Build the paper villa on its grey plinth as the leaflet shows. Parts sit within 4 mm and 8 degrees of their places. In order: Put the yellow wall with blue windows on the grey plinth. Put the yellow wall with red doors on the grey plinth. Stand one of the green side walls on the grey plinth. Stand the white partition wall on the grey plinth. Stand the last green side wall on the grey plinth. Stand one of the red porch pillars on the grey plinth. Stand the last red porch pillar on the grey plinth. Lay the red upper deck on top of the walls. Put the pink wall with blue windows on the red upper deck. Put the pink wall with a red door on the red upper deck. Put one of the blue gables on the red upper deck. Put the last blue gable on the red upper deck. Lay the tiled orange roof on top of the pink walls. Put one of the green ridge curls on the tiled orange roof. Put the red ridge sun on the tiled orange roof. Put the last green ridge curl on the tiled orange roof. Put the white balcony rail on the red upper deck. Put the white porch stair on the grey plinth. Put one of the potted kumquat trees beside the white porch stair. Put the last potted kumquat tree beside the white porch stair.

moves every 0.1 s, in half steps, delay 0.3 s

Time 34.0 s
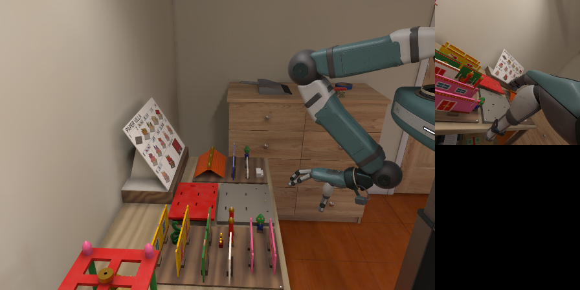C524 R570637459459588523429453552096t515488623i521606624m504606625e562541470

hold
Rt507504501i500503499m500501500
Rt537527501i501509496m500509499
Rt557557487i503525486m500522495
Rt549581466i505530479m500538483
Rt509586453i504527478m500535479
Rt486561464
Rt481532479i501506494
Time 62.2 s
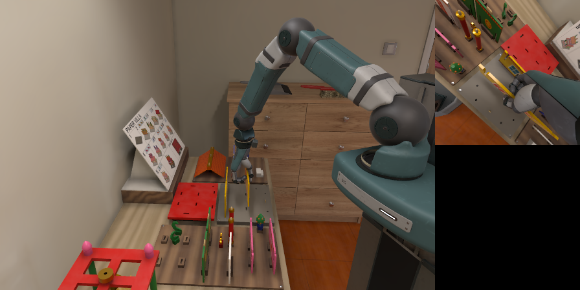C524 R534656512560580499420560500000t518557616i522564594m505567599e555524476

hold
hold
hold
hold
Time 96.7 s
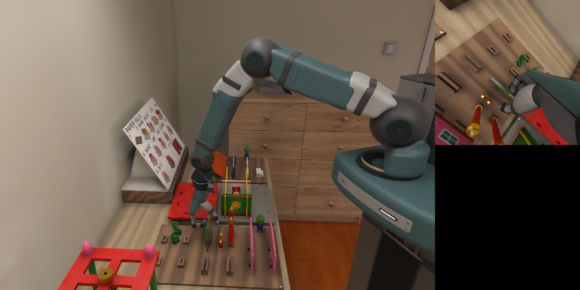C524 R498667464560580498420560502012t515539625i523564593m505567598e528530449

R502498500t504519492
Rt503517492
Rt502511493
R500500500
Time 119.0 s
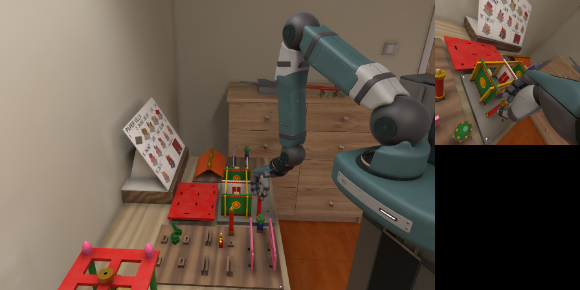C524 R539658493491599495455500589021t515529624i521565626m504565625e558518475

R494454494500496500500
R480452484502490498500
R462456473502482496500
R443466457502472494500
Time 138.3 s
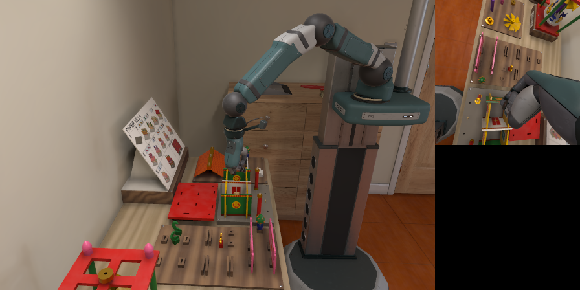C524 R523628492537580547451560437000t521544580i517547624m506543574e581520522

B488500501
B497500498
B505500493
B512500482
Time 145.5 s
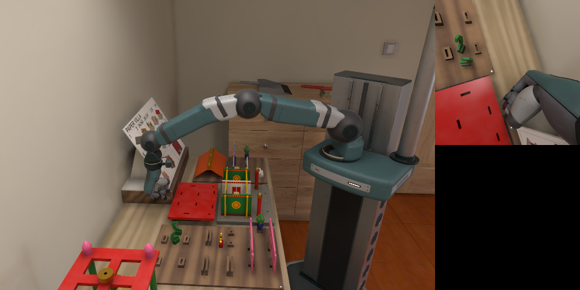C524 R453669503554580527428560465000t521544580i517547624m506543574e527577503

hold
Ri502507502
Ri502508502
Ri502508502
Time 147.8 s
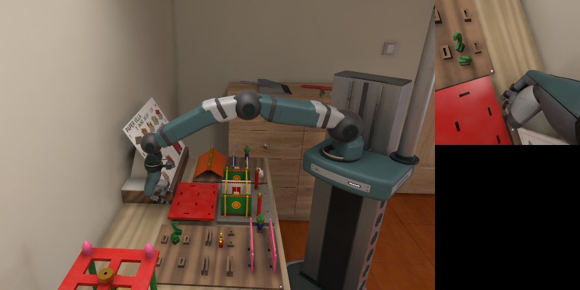C524 R453669503554580527428560465000t521544580i521559628m506543574e527577504

hold
Ri496490497
hold
Ri498492498
Ri499499500
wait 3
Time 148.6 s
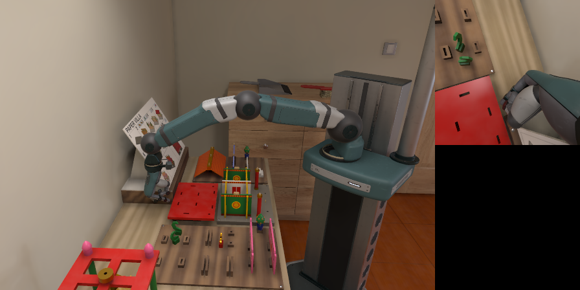C524 R453669503554580527428560465000t521544580i517548624m506543574e527577504

Ri500501500
hold
Ri502508503
Ri502508503
Ri502508502
Ri501508502
Ri500508501
Ri500508501
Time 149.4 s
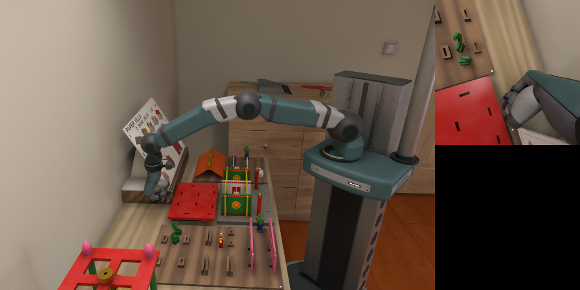C524 R453669503554580527428560465000t521544580i519552626m506543574e527577504

Ri500508501
Ri501508500
Ri501508500
Ri501508500
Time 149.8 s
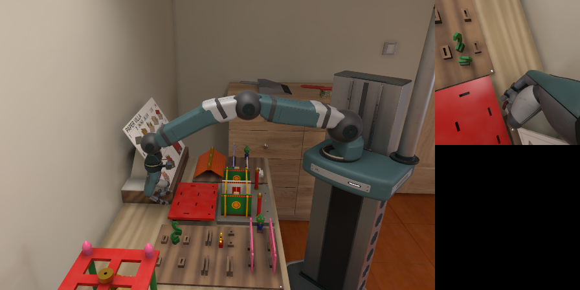C524 R453669503554580527428560465000t521544580i520562627m506543574e527577504

Ri500508499
Ri500508499
Ri500508499
Ri501486499
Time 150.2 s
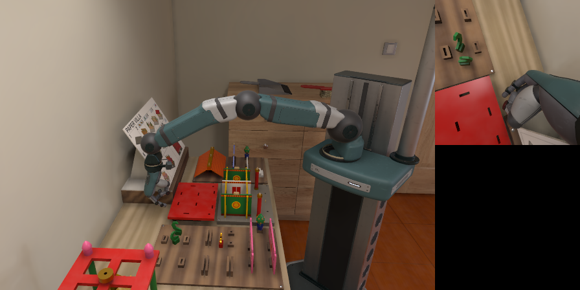C524 R453669503554580527428560465000t521544580i521572628m506543574e527577504

Ri501485499
Ri501485498
Ri499485496
Ri499486496
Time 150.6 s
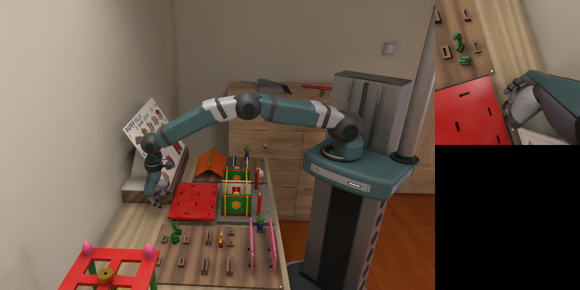C524 R453669503554580527428560465000t521544580i521570627m506543574e527577504

Ri499488497
hold
hold
hold
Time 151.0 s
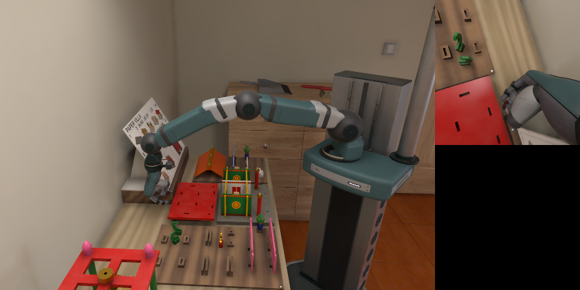C524 R453669503554580527428560465000t521544580i521551623m506543574e527577504

hold
R498514499
R498530499
R501542498
R500544500
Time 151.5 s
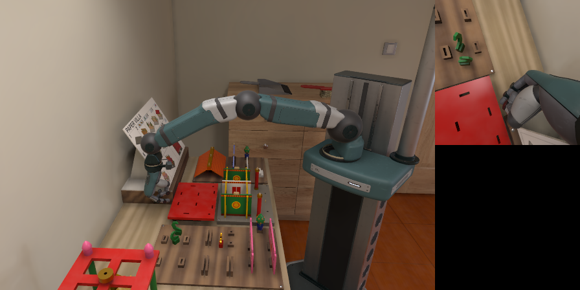C524 R453669503554580527428560465000t521544580i521547622m506543574e526578504

R502540501
R505530502
R513516506
R521504511
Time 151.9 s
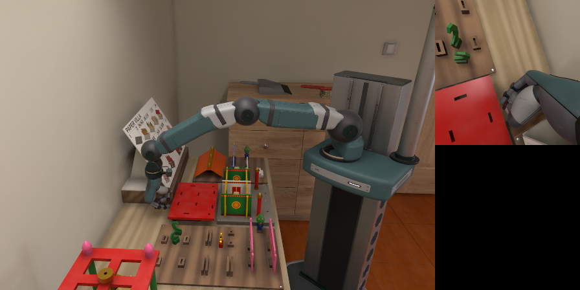C524 R453678503554580527429560465000t521544580i521547622m506543574e525585503

R521498511
R520500509
R511500505
R504498502
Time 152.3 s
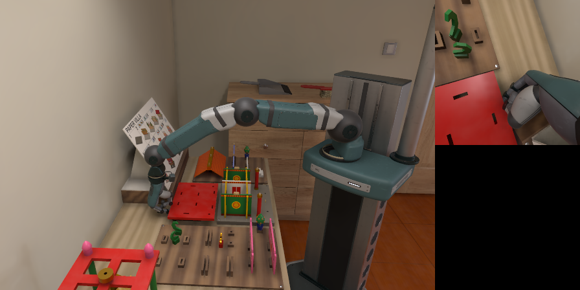C524 R456681505554580527428560465000t521544580i521547622m506543574e526580504

hold
hold
Ri500497497
Ri500495496
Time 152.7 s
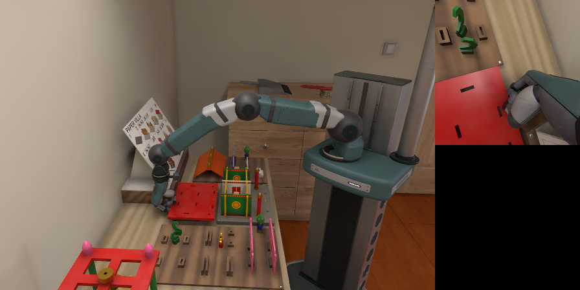C524 R458681506554580527428560465000t521544580i521547622m506543574e526578505

Ri500495496
Ri499495495
Ri499495495
Ri500496495
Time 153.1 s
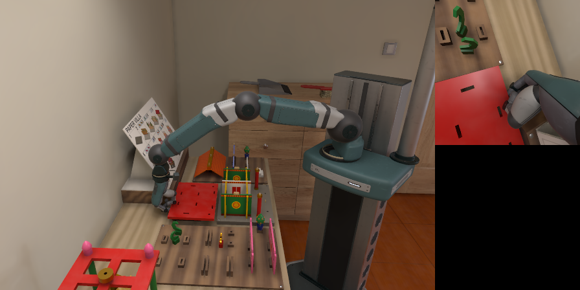C524 R458681506554580527428560465000t521544580i521542617m506543574e526578505

Ri500495495
R500500500i499494494
Ri499493493
hold
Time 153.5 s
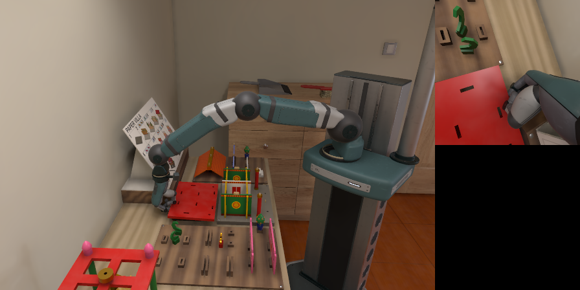C524 R458681506554580527428560465000t521544580i520539614m506543574e526578505

hold
R500490500
R500478500
R500472500
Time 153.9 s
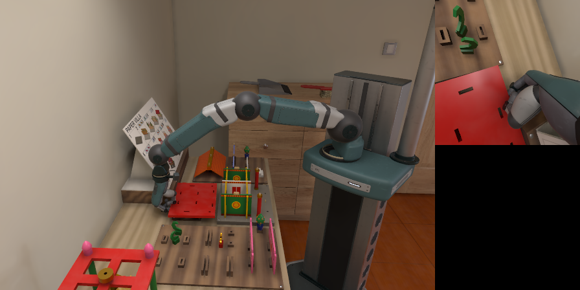C524 R458681506554580527428560465000t521544580i520539613m506543574e526578505

R500470500
R500462500
R500452500
R500432500
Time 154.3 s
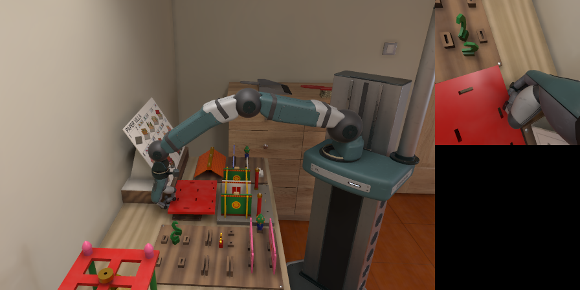C524 R458676506554580527428560465000t521544580i520539613m506543574e527575505

R500418500
R500418500
R503426499
R517440501
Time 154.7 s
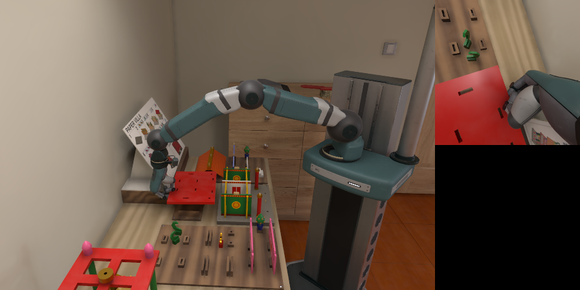C524 R458662506554580527428560465000t521544580i520539613m506543574e530566505

R538454503500500496500
R565464507
R586474507500500496500
R601484509500500496500
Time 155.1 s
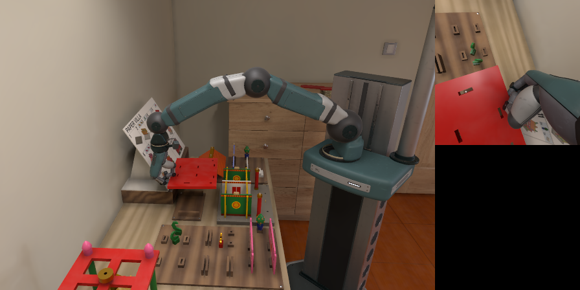C524 R462649506554580527429560465000t521544580i520539613m506543574e535556505

R605494509501500494500
R605506509501500494500
R600516507501500494500
R585526505
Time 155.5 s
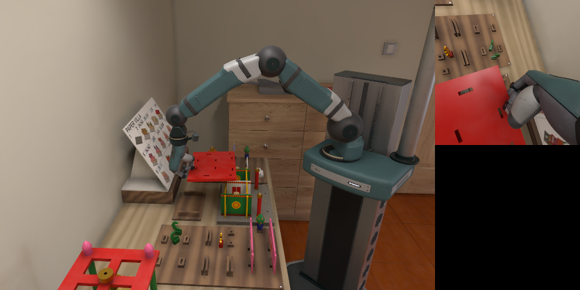C524 R483645508556578527430562464000t521544580i520539613m506543574e547539506

R566532503500500496500
R540530502
R519524502
R506514501
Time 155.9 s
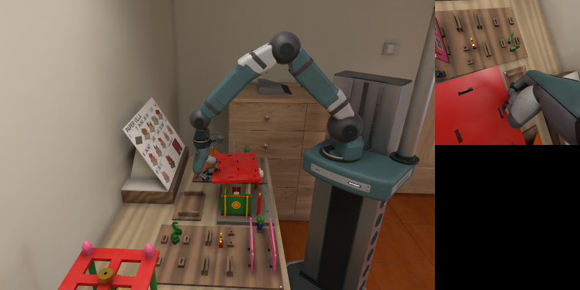C524 R502650509558577527432564464000t521544580i520539613m506543574e554532506

hold
hold
hold
hold
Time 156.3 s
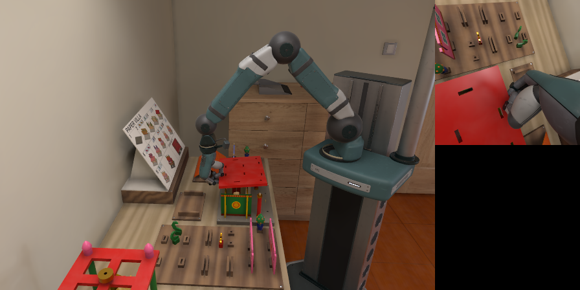C524 R505654509559576527433565464000t521544580i520539613m506543574e554532506

R500506500501502503500
R500510500500504504500
R501512498501506507500
R501514498500506509500
R500512500501504507500
R500512500500502504500
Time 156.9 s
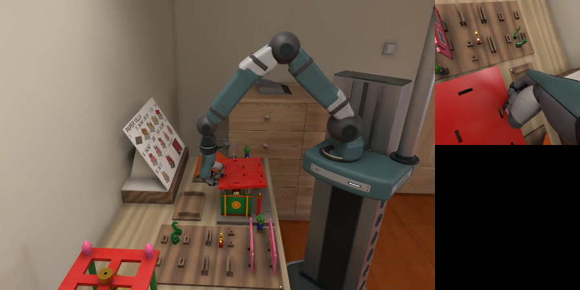C524 R504656509557578525430562466000t521544580i520539613m506543574e554532506

R500512500
R500510500
R500506500
hold
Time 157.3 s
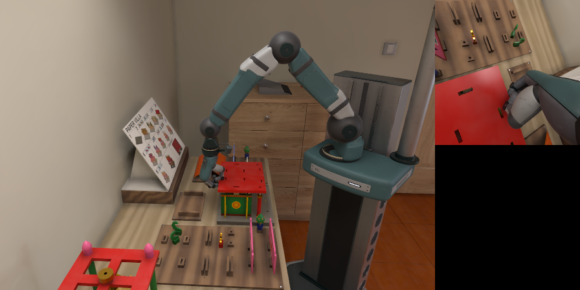C524 R504658509555580524427560468000t521544580i520539613m506543574e554533507

hold
hold
R500506500
R500512500
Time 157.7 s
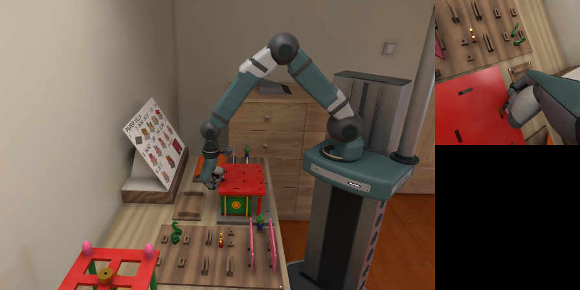C524 R504659509555580524427560468000t521544580i520539613m506543574e553533507

R500514500
R500512500
hold
hold
hold
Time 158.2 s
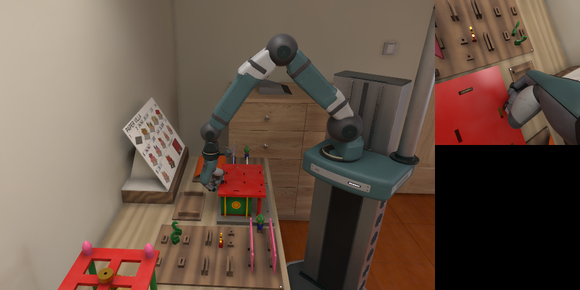C524 R504662509555580524427560468000t521544580i520539613m506543574e551534507

hold
Ri501504505
Ri501505505
Ri501506505
Ri500505504
hold
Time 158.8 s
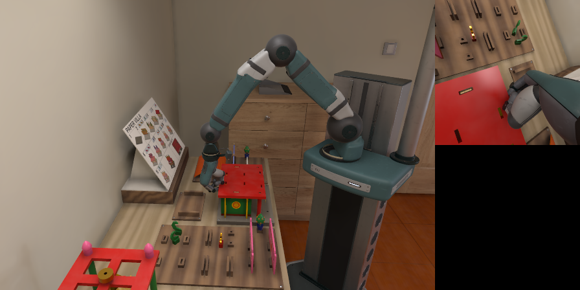C524 R504662509555580524427560468000t521544580i521541616m506543574e551534507

hold
hold
hold
Ri500499500
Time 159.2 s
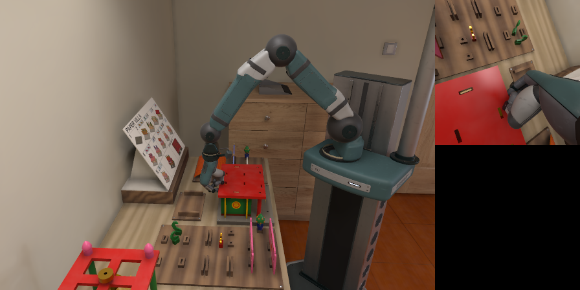C524 R504662509555580524427560468000t521544580i521546620m506543574e551534507

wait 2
R500500500500498500500
R498496499500496500500
R496492498500494500500
R495492498500494500500
R486494492i500501500
R475496487i500501501
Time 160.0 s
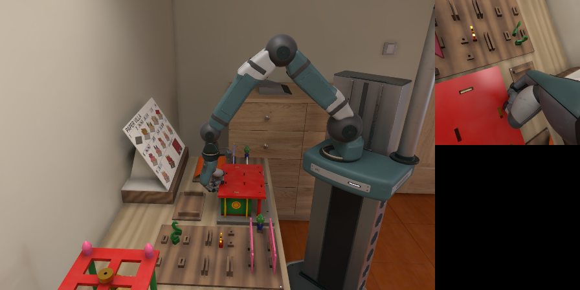C524 R504661509554580526428560466000t521544580i521546620m506543574e552534506

R475494487
R482488490i500501501
R493472497
R497460501500498500500
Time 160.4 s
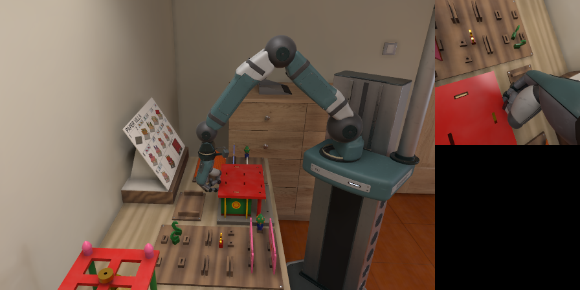C524 R500660507554580526428560465000t521544580i521547621m506543574e550535505

R500464500
R500476500
R500488500
hold
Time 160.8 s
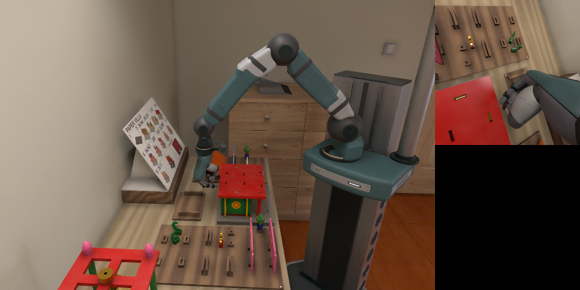C524 R499653506553580527428560464000t521544580i521547621m506543574e554533505

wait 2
Rt502501501i500505502m500500501
Rt514513507i502528506m499499515
Rt526529508i504564498m498529545
Rt530540502i505579481m498582543
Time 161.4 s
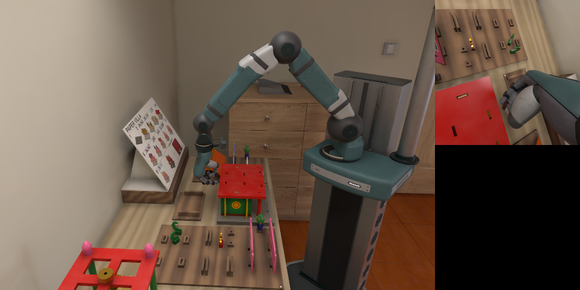C524 R499652506554580527428560464000t521544580i521547621m506543574e554532505

Rt522542490i504560475m499601512
Rt508535482m500575485
Rt500520486i501510491
Rt500507492i500501499m500508494
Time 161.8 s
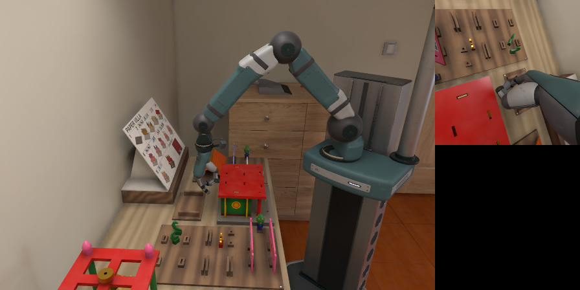C524 R499652506554580527428560464024t556584588i526629611m504617625e554532505

Rt500500501i498484509m500492505
Rt504496504i497461511m501468513
Rt503495505i497452502m501449507
Ri498463493m501451496
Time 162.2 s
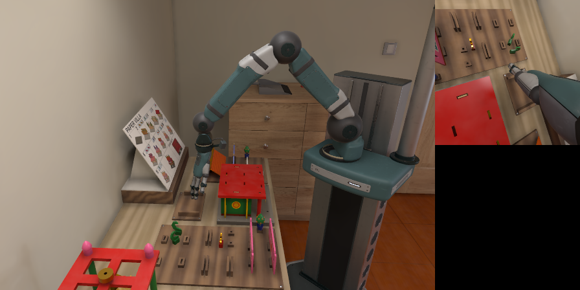C524 R499652506554580527428560464024t558604573i527637604m504648608e554532505

Rt502497502i499482493m500472493
Rt504496502i500494497
Ri500497498m500496498
Rm500497498
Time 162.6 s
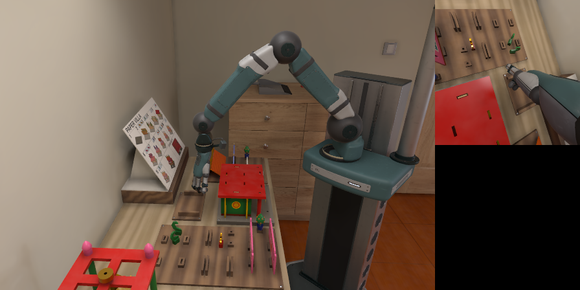C524 R499652506554580527428560464000t561598578i523583607m505588613e554532505

R502494496500502500500i500486492m500484491
R502486490500504500500
R507480475500506500500i500488492m500487491
R516478454500510500500i500497498m500497498
